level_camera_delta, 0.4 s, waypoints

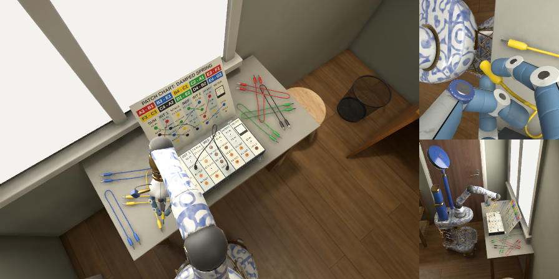R -153 898 84, -5 72 -69, -5 69 72, 18, tips 0 28 102, 11 5 145, -10 4 145. Base. Camera 995, 1 93 37, 100 -1 0

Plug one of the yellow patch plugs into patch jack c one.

R545424579547488521499t500500500i479498490m521499489 B500500500
